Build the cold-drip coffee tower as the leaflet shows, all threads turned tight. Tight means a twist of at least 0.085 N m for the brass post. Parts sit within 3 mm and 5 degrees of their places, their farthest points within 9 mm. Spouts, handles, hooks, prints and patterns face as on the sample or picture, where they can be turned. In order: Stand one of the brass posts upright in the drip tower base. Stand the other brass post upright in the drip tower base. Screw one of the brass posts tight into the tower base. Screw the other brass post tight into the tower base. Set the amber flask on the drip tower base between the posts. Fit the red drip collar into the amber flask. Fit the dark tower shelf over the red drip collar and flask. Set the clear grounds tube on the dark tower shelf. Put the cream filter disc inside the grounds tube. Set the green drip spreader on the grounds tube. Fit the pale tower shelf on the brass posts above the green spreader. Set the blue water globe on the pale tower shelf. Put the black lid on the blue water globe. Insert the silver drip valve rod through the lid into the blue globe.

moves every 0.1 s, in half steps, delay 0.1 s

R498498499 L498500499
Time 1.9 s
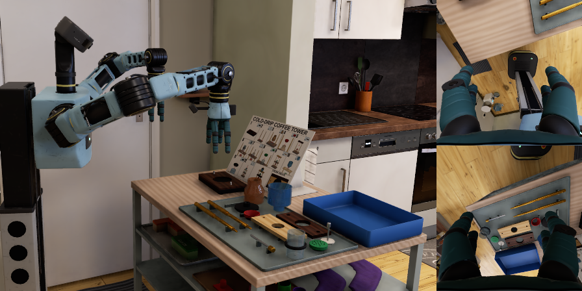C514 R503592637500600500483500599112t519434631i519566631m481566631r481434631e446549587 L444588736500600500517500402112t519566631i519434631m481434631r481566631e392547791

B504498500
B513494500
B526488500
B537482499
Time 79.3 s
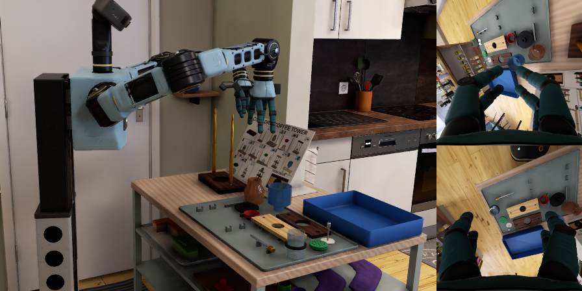C514 R535574628500600499484501599112t519434631i519566631m481566631r481434631e478531577 L531583739516587453479550584019t519518631i519483631m481482631r481518631e446543775

L466458603553436535500
L468454589547444527500
L472456573538452521500
L477462556529462514500
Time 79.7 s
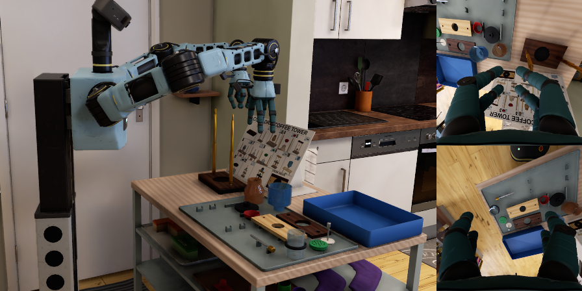C514 R535574628500600499484501599112t519434631i519566631m481566631r481434631e478531577 L526578757505599485441515579019t519518631i519483631m481482631r481518631e447534771

L481470538521474508500
L488482522512486503500
hold
hold
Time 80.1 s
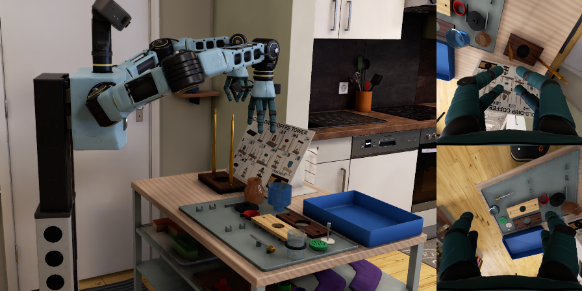C514 R535574628500600499484500599112t519434631i519566631m481566631r481434631e478531577 L522573765500600499427501569019t519518631i519483631m481482631r481518631e446530769

hold
L498500499
L498514499
L496530499
L496538499
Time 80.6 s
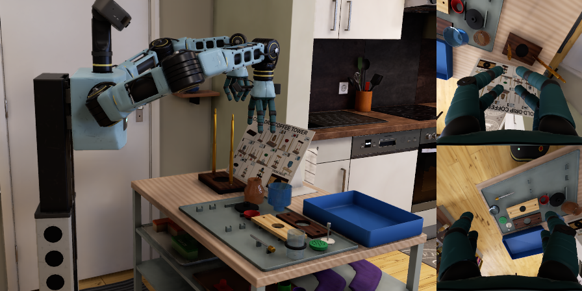C514 R535574628500600500484500599112t519434631i519566631m481566631r481434631e478531577 L522573765500600500427500568019t519518631i519483631m481482631r481518631e446530769

L496538499e501508504
L498526499
hold
hold
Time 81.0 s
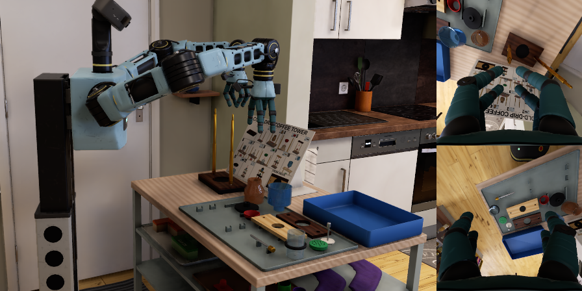C514 R535574628500600499484501599112t519434631i519566631m481566631r481434631e478531577 L522580765500600500427500568019t519518631i519483631m481482631r481518631e446532771

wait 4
L498498501
hold
hold
L496500501
hold
hold
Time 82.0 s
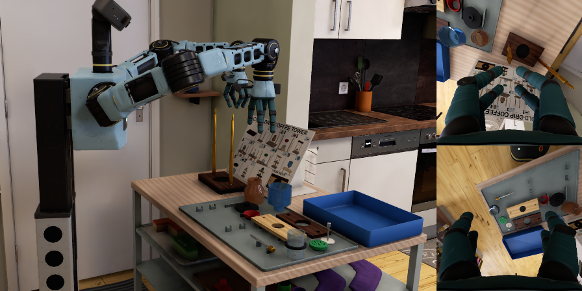C514 R535574628500600499484500599112t519434631i519566631m481566631r481434631e478531577 L523580765500600500427500568019t519518631i519483631m481482631r481518631e446532771

hold
L496512499502488501500
L494528498502476501500
L492546498502466501500
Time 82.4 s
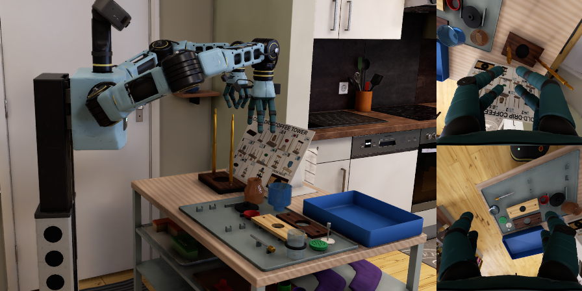C514 R535574628500600499484500599112t519434631i519566631m481566631r481434631e478531577 L522581766500600500425500566019t519518631i519483631m481482631r481518631e446532771

L492554500501464498500
L491558502501464498500
L491558504501464498500
L491552502500468500500
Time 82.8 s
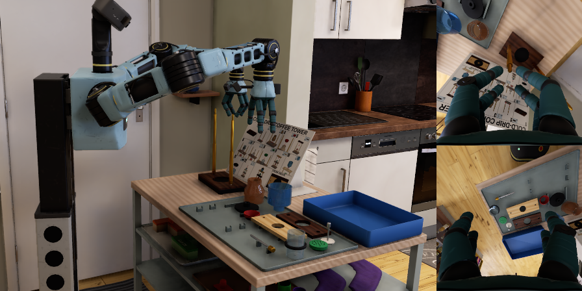C514 R535574628500600500484500599112t519434631i519566631m481566631r481434631e478531577 L522590766500600501413500549019t519518631i519483631m481482631r481518631e445534773

L494542500498474499500
L496526499
L496512499
hold
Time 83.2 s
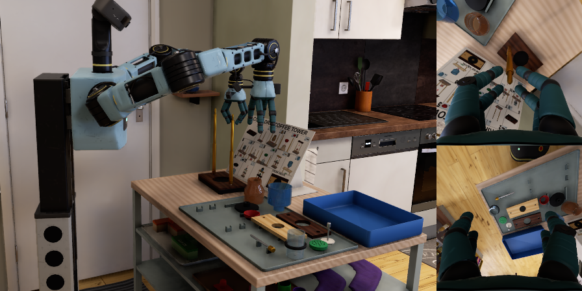C514 R535574628500600499484500599112t519434631i519566631m481566631r481434631e478531577 L521597766500600500407500537019t519518631i519483631m481482631r481518631e444537774

hold
hold
L498498499500502500500t500496500i500504500m500505500r500496500
L498498499500504500500
Lt500496500i500504500m500505500r500496500
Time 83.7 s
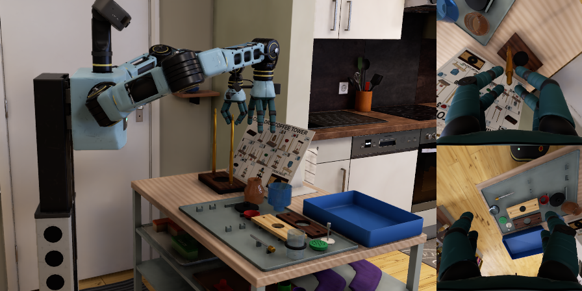C514 R535574628500600500484500599112t519434631i519566631m481566631r481434631e478531577 L521597766500600500407500537015t519516631i519484631m481484631r481516631e444537775

L499500498500506500500t500496500i500504500m500504500r500496500
L499500498500508500500t500496500i500504500m500503500r500496500
L501500498500518500500t500489495i500517492m500518491r500483492
L505498495500554500500t500478487i500533479m500532478r500468479
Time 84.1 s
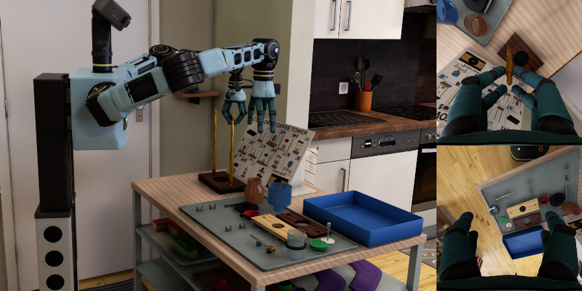C514 R535574628500600499484501599112t519434631i519566631m481566631r481434631e478531577 L521597766500600500409500540008t519512631i519488631m481490631r481511631e444537774

L511498491500594500500t500474484i500538472m500534474r500467475
L512498485500626500500t500477486i500535475m500529478r500471479
L512498480500640500500t500476486i500537474m500530477r500470478e518508486
L508496477500644500500e516506488
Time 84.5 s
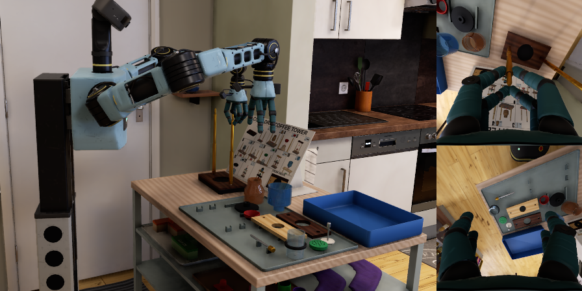C514 R535574628500600499484501599112t519434631i519566631m481566631r481434631e478531577 L523597765500600500441500581005t519510630i519489630m481496628r481506628e446538774

L502496476500644500500i500537473r500470477e511504491
L499496475500644500500e507508496
L492496475500646500500e504506499
L488496476500646500500
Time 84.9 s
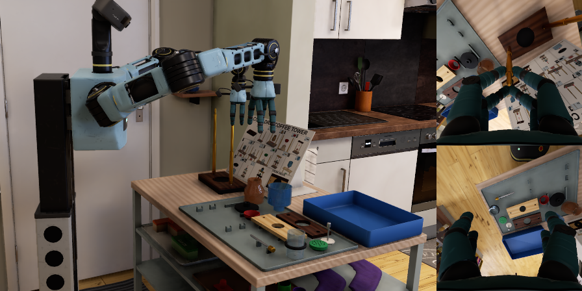C514 R535574628500600499484501599112t519434631i519566631m481566631r481434631e478531577 L524597761500600500519500598005t519510630i519489630m481496628r481505628e448539773

L483496477500646500500
L481496480500644500500
L477496485500644500500
L476496489500644500500
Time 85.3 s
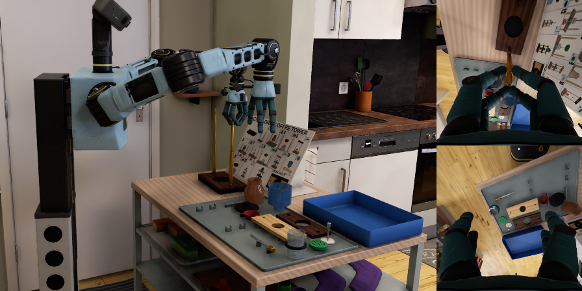C514 R535574628500600499484501599112t519434631i519566631m481566631r481434631e478531577 L522598758500600500586500552005t519510630i519489630m481496628r481505628e446540774

L475496493502644501500e487504511
L474496497502644501500e487502511
L474496503502646501500e486506513
L477496508500646500500e486508513
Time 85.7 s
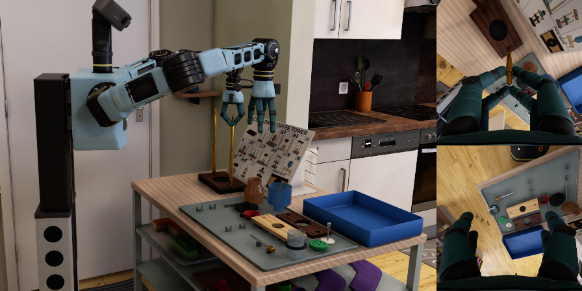C514 R535574628500600499484501599112t519434631i519566631m481566631r481434631e478531577 L518598757500600501596500472005t519510630i519489630m481496628r481505628e444542777

L478496513500646500500e488512513
L483496516500644500500e489506509
L487496519500644500500
L490496520502644501500
